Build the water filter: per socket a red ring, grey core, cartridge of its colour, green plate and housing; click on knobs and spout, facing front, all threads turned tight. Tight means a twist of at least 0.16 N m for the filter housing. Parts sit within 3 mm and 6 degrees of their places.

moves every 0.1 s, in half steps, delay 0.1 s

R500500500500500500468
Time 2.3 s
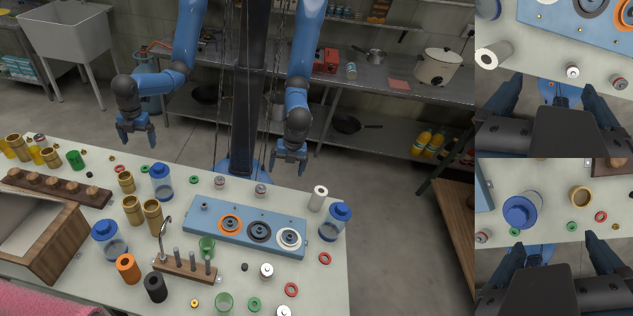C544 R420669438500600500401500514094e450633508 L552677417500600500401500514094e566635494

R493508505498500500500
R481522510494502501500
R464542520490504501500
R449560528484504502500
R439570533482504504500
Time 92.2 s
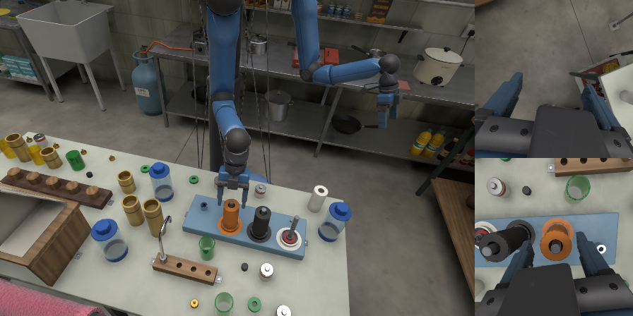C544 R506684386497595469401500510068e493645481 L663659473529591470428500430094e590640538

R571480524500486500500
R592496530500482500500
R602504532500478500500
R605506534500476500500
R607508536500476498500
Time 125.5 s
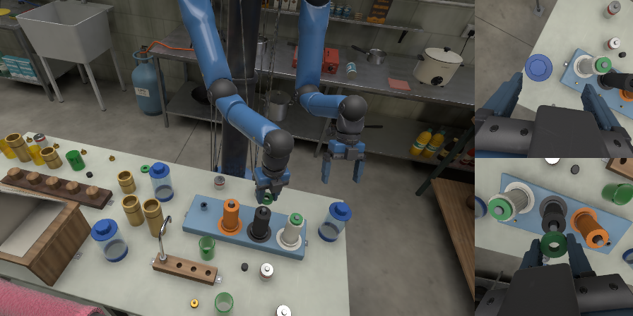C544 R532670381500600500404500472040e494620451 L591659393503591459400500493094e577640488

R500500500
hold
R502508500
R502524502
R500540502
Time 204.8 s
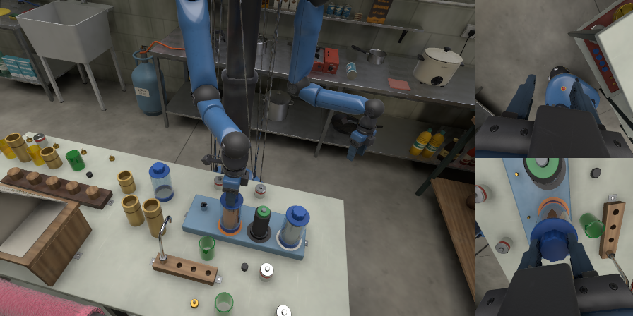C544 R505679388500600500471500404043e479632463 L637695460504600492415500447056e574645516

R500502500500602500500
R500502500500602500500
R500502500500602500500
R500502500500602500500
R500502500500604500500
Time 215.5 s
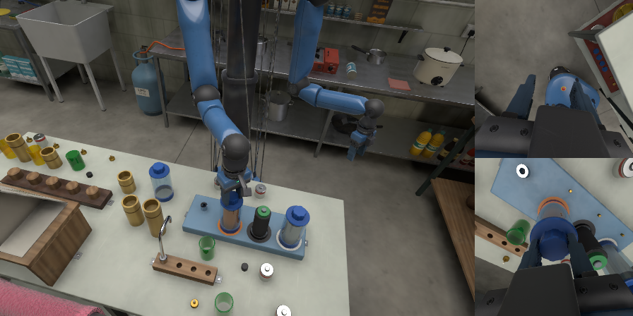C544 R506680387500600500584500555043e479632463 L637696460504600493415500447056e574645516

hold
hold
hold
hold
R500476500
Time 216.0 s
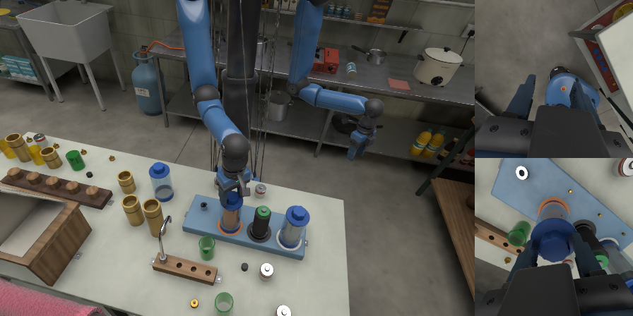C544 R505680388500600500585500553056e479633463 L637695460504600492415500447056e574645516

R498456502500498500506
R487450508498492500500
R467458514496484502500
R440478525493474505500
R415498534491466507500
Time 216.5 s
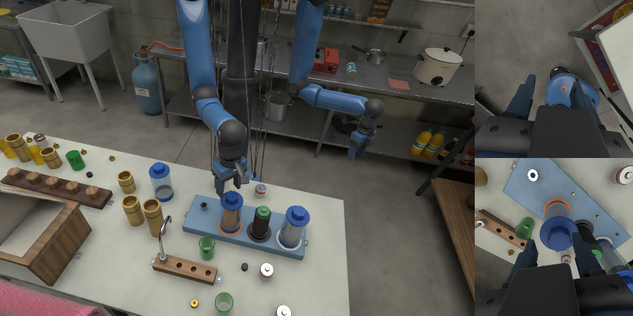C544 R498670391499600496578504562062e477635466 L637696460504600493415500447056e574645516

R402512544496456515500
R401518548503450522500
R401520548505448526500
R399522550507448529500
R399522552507448529500
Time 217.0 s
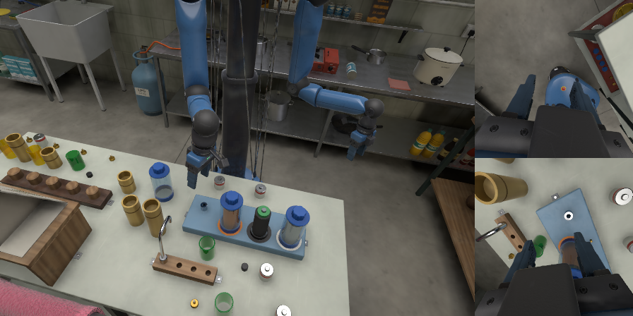C544 R474674402485599493545514588062e470641479 L637695460504600492415500447056e574645516

R402520554507450527500
R404516559509450527500
R406512561513450525500
R411508563515452522500
R420506560516454518500
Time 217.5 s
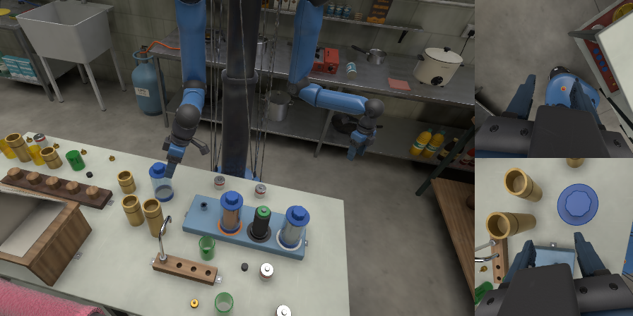C544 R445679419464593489492509599062e464645503 L637695460504600492415500447056e574645516

R439504547514464515500
R460502533509476511500
R482500518505488506500
R494500505
hold
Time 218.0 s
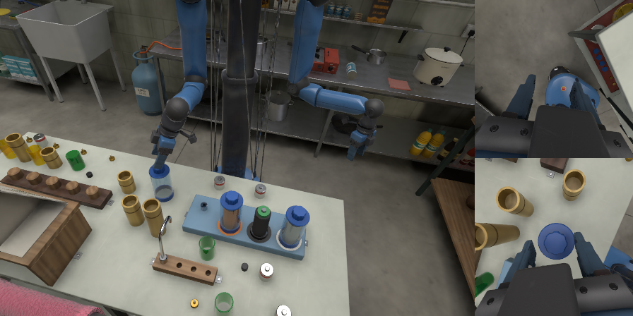C544 R435679427460591488472500596062e465645511 L637695460504600492415500447056e574645516

hold
R500516500
R500532500
R500538500
R502538500
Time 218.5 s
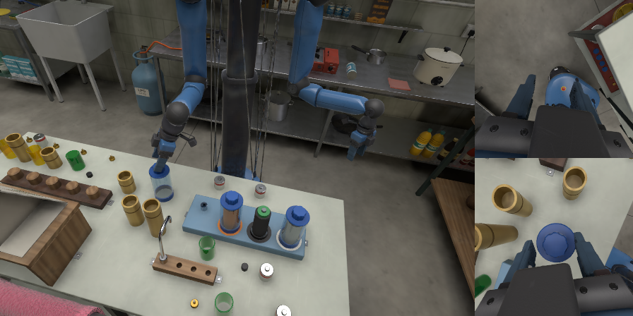C544 R435685427459591488472500596062e465645512 L637695460504600492415500447056e574645516

R502532500
R500524500
R500512500
hold
hold
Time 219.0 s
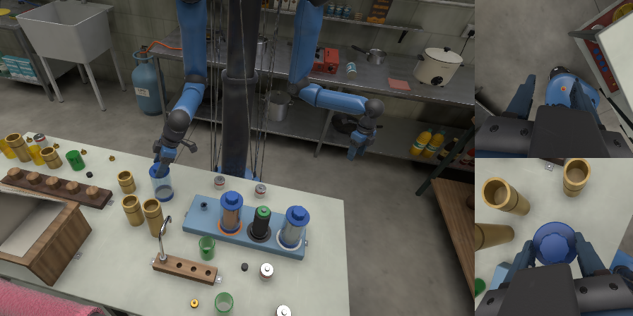C544 R435690427459591488472500596062e465645513 L637695460504600492415500447056e574645516

R500502500500500500460
R500502500500500500460
R500502500500500500460
hold
R500502500500500500460
R498502500500500500460
R498502500500500500490
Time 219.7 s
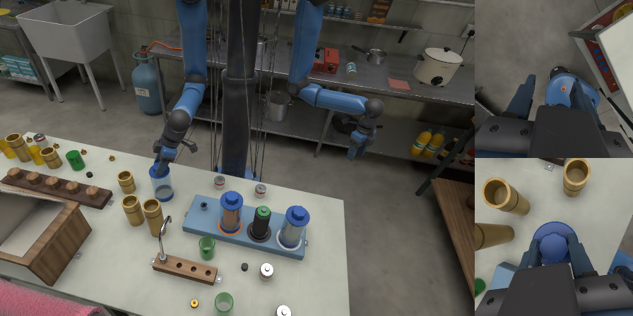C544 R435690427459591488472500596043e465645513 L637695460504600492415500447056e574645516

R498502500500500500490
R500502500500500500490
hold
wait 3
R502480498
R507456495500496500500
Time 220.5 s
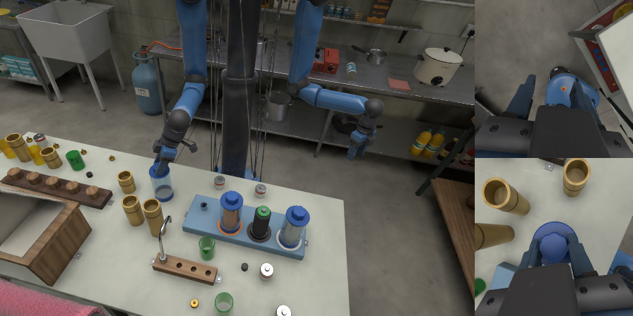C544 R436690427459591488472500596043e465645513 L637695460504600492415500447056e574645516

R526434481498480500500
R549420470496462502500
R564416462496454502500
R570418460494450503500
R570420460494448503500
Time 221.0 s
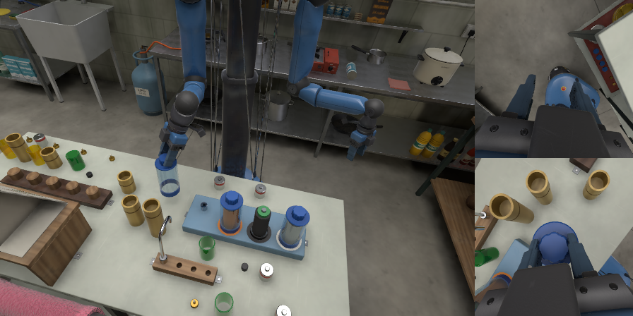C544 R447670420464590474446502584043e464645511 L637695460504600492415500447056e574645516

R570420460494450503500
R572420459494450501500
R576422459494448501500
R578424459494446503500
R582428456492446503500
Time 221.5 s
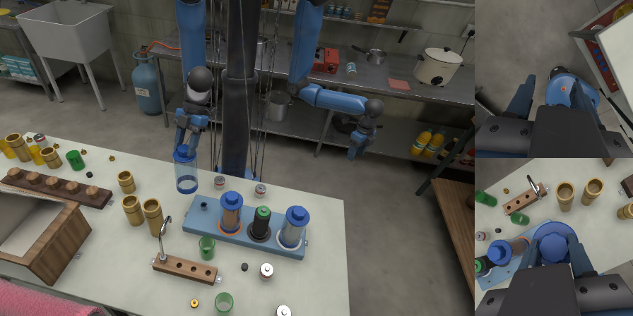C544 R467649409480587455412504548043e465645500 L637695460505600493415500447056e574645516

R585432456484454500500
R587436456476462499500
R593444455471464497500
R599454452471462497500
R601472452478460499500
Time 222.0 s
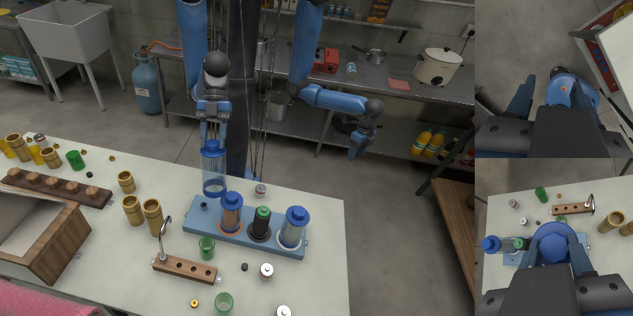C544 R492632397502576435401508508043e471643488 L637695460504600493415500447056e574645516

R603490454488458501500
R604512458509456509500
R600530460526454519500
R593540465533454520500
R583542470530460519500
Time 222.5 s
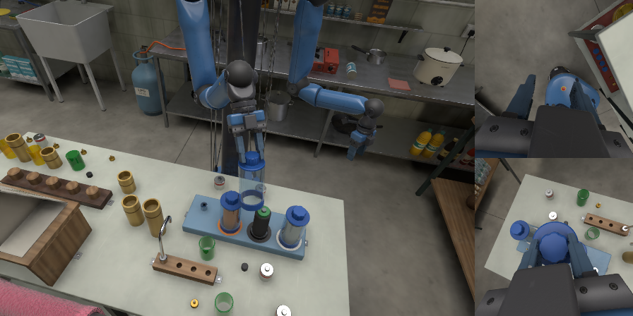C544 R520634385521581445406502467043e479638475 L637695460505600492415500447056e574645516

R564534479524470513500
R541524487515480508500
R518512496509490505500
hold
R498498502500500500500
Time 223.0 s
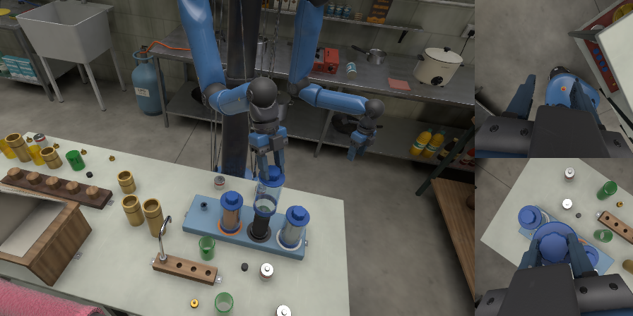C544 R533641381522591464415500448043e488630462 L637696460504600493415500447056e574645516

hold
R500502500
R500516500
R500532500
R498544500
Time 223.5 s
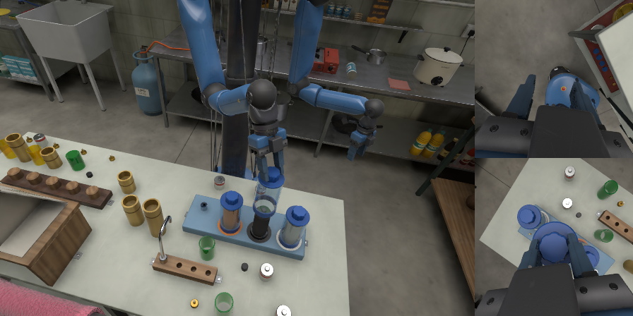C544 R533643381522591464415500448043e488630462 L637696460504600493415500447056e574645516

R498554502
R498564502
R498576500
R496584498502500498500
R494586499504500496500
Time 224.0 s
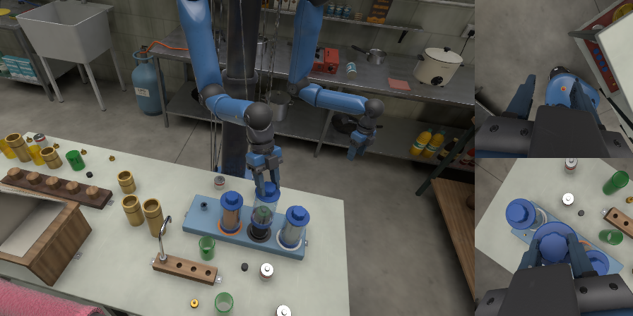C544 R532661380522591464415500448043e485634468 L637695460504600492415500447056e574645516

R492568497502500496500
R489546495502500496500
R494526497
R498514500
R500506502
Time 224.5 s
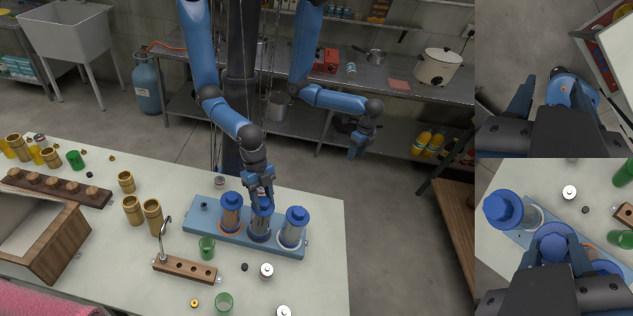C544 R531676379525590466415504448043e481636470 L637695460504600493415500447056e574645516

R502504502
R504502500
R506500499
R506502503
R505502507
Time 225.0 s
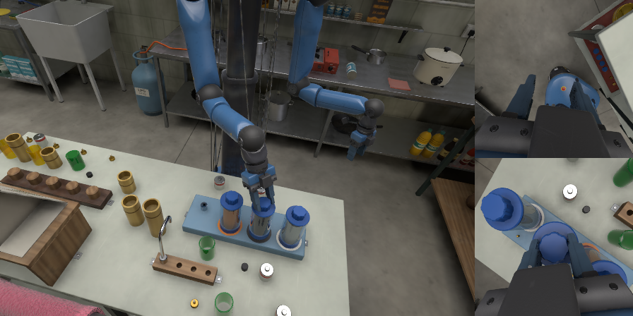C544 R531677379525591466415504448043e482636470 L637695460504600492415500447056e574645516

R503502510
R503500510500500500500
R505500506500500502500
R506500503500500502500
R504500502500500502500
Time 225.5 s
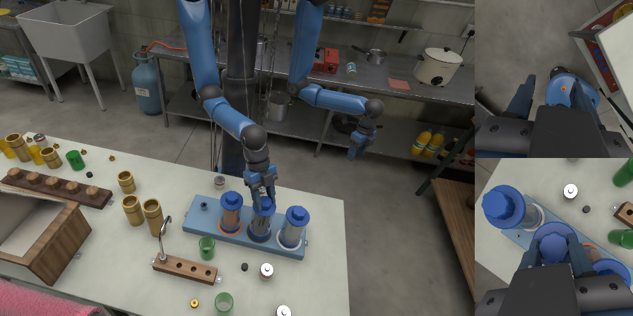C544 R532677381523590464415501448043e482637472 L637696460504600493415500447056e574645516

R502502500
R500502498
R500502500
hold
hold
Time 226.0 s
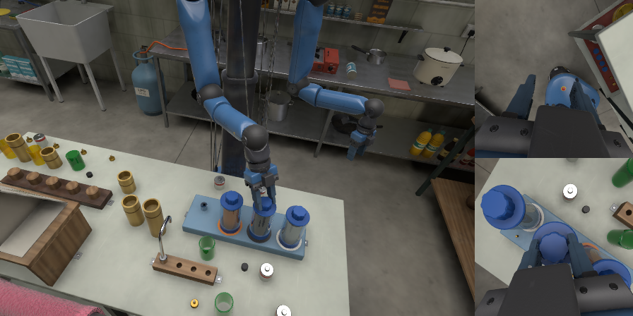C544 R533678381522590464415500448043e482636472 L637695460504600492415500447056e574645516

hold
R500502500500528500500
R498502498500554500500
R498502498500564498500
R498502498500566498500
R498502500500566498500
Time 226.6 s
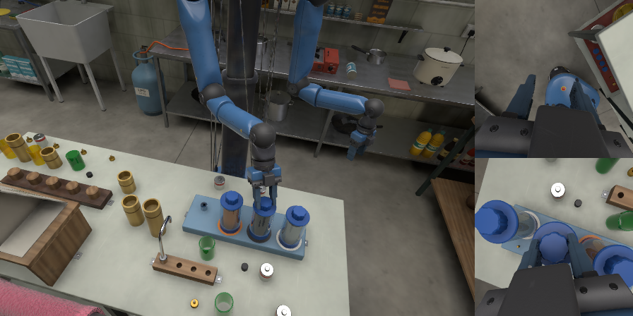C544 R532678381510590458403500478043e485636472 L637695460504600492415500447056e574645516

R498502500500566498500
R498502500500566498500
R498502500500566498500
R498502500500566498500
R498502500500566498500
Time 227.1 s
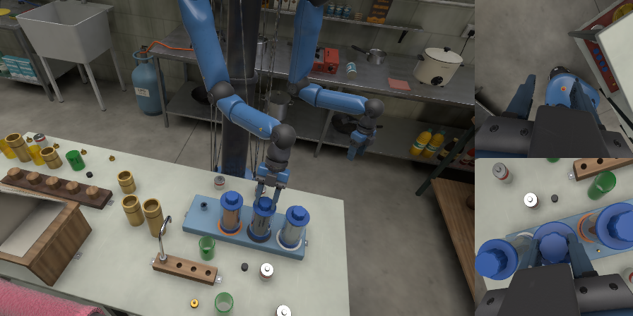C544 R532678381481590462411500545043e495629465 L637695460504600492415500447056e574645516

R498502500500566498500
R498502500500566498500
R498502500500564498500
R498502500500560498511
R498502500498538500500
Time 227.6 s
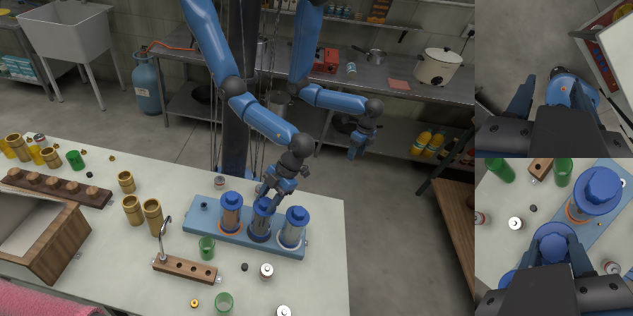C544 R531678381464590478448500585043e503620457 L637695460504600492415500447056e574645516

hold
R498502500500502498500
hold
hold
hold
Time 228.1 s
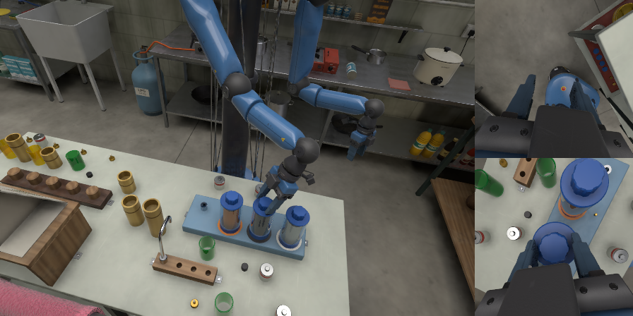C544 R531678381461591485464500593054e506615453 L637695460504600493415500447056e574645516

hold
R500502500505492489500
R502502500510484479500
R502502500511482473500
R502500500511484473500
R500498500513484474500
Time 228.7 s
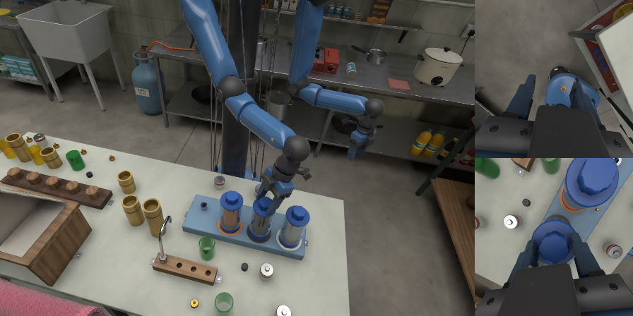C544 R531678381477597488455500589054e501619454 L637695460504600492415500447056e574645516

R502498500515482476500
R502498502515482476500
R502498502514478478500
R500500502511448487500
R500500500506414495500
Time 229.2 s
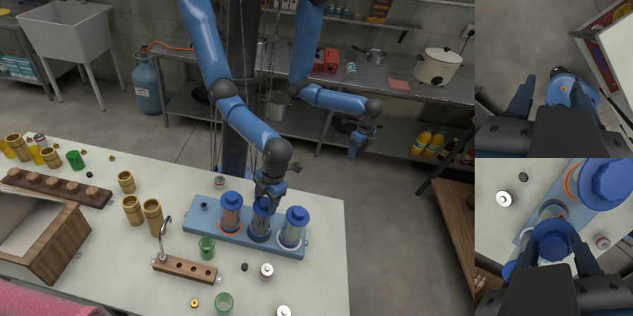C544 R532678381500600500431500573054e494621452 L637695460504600493415500447056e574645516

R500498500500398500500
R500498500500396500500
R500500502500396500500
R500500500500394500500
R500500500500394500500
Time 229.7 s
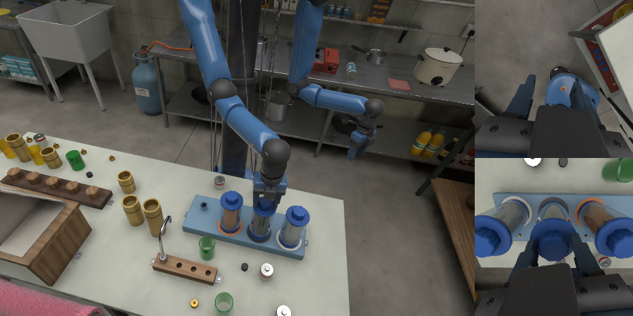C544 R532678381500600500400500494054e494621452 L637696460504600492415500447056e574645516

R500498500500396500500
R500500500500396500500
R500500500500396500500
R500500500500394500500
R500498500500394500500
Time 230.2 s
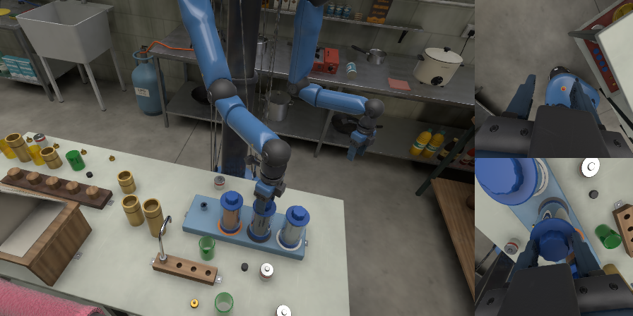C544 R532678381500600500451500413054e494620451 L637695460504600493415500447056e574645516

R500498500498396500500
R500500500498396500500
R498502502500396500500
R500500500500396500500
R500498500500394500500
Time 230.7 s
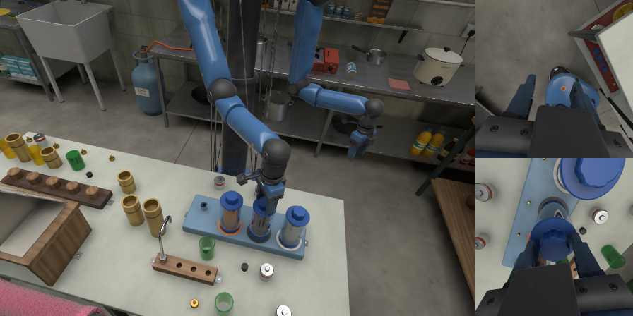C544 R532678381500600500546500411054e494621452 L637695460504600493415500447056e574645516

R500498500500394500500
R500500500500396500500
R500500500500396500500
R500498502500396500500
R500498502500402500500
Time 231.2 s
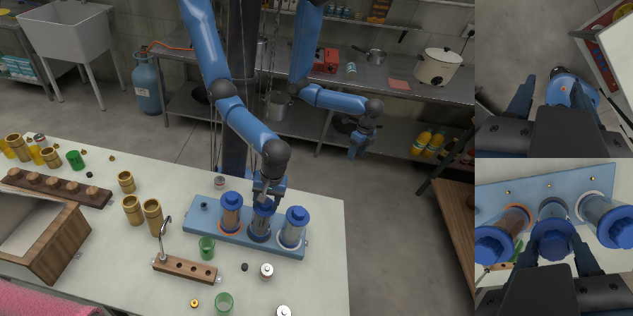C544 R532678381500600500600500490054e494620451 L637695460504600493415500447056e574645516

R498500500500438500500
hold
R500500500
R500500500500500500460
R500500500500500500460
R500498500500500500460
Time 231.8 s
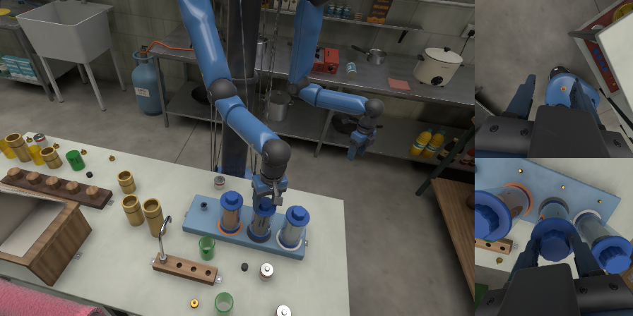C544 R532678381500600500596500528054e494620451 L637695460504600493415500447056e574645516

hold
R498498500498500500460
R498498500498502500490
R498498500500508500490
R498500500500542500490
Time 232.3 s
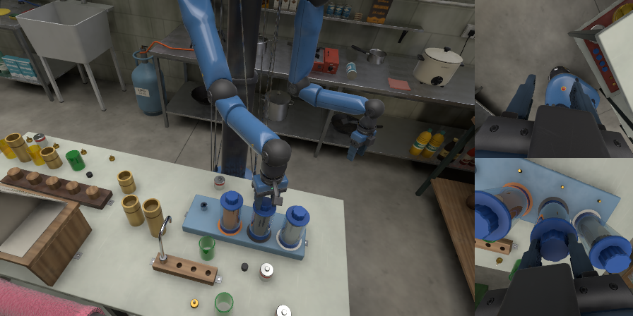C544 R532678381500600500596500526043e494621452 L637696460504600493415500447056e574645516

R500500500500582500500
R500500500500600500500
R500500500500602500500
R498500500500602500500
R498500500500604500500
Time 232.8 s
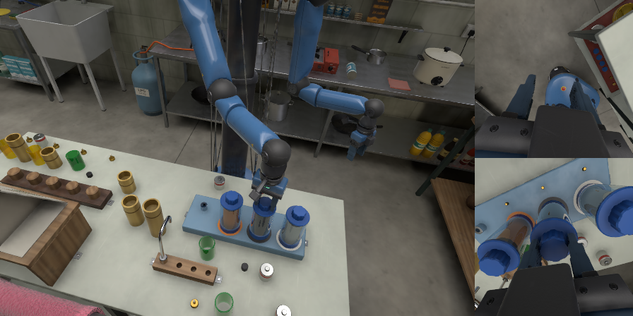C544 R532678381500600500581500442043e494621452 L637695460504600493415500447056e574645516

R500500500500604500500
R500500500500602500500
R500500500500602500500
R500500500500602500500
R500500500500602500500
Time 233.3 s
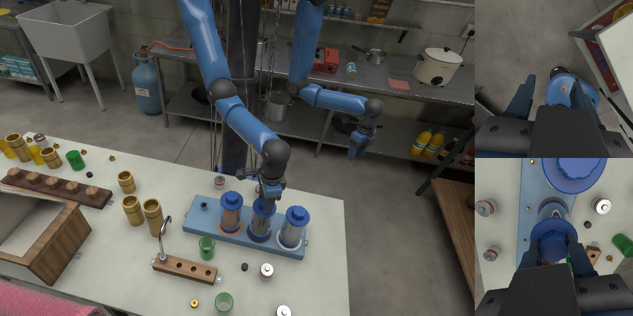C544 R532678381500600500507500400043e494621452 L637695460504600492415500447056e574645516

R500500500500604500500
R500500500500604500500
R500500500500602500500
R500500500500602500500
R500500500500602500500
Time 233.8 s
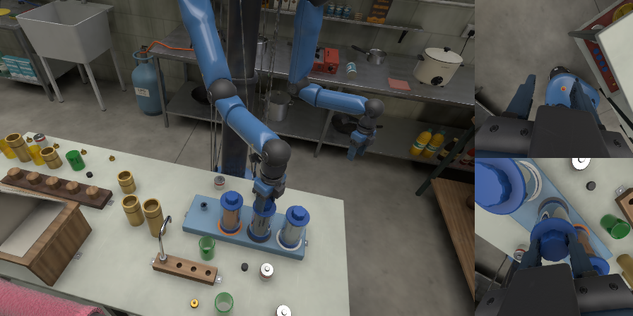C544 R532679381500600500416500446043e494621452 L637695460504600492415500447056e574645516

R500500500500602500500
R500500498500604500500
R500500498500604500500
R498500498500602500500
R498500498500602500500
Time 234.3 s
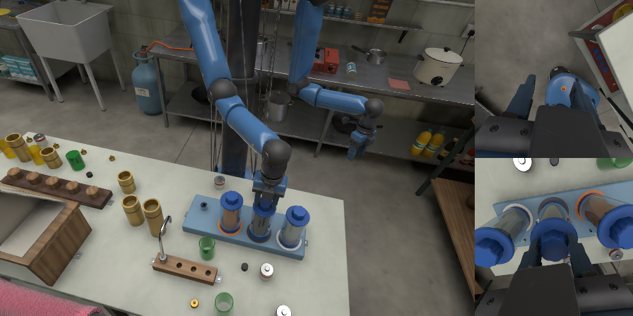C544 R532679381500600500405500530043e494621452 L637695460504600492415500447056e574645516

R498500500500604500500
R498500500500604500500
R498500500500602500500
R498500500500602500500
R498500500500604500500
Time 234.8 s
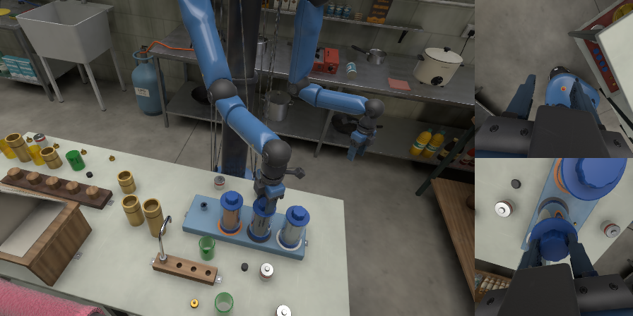C544 R532679381500600500471500596043e494621452 L637696460504600493415500447056e574645516

R498500500500604500500
R498500500500602500500
R498500500500602500500
R498500500500596500511
R498500500500560500500
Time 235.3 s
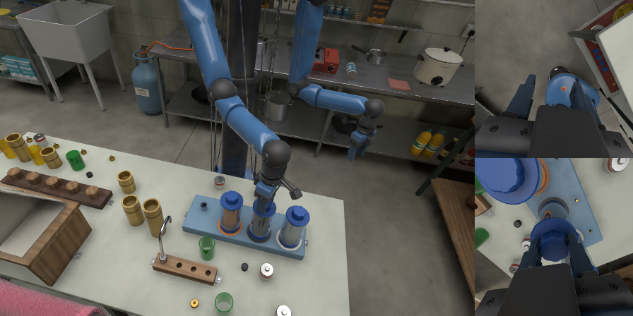C544 R532679381500600500569500572043e494621452 L637696460504600493415500447056e574645516

hold
hold
hold
hold
hold
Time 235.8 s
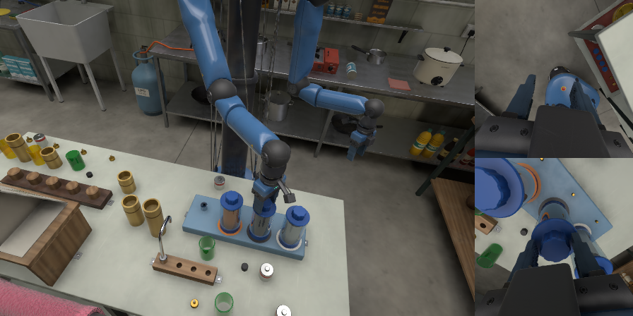C544 R532679381500600500575500566054e494621452 L637695460504600493415500447056e574645516

hold
R502498500500458500500
R500498500500414500500
R500500500500398500500
R500500502500398500500
R500500500500398500500
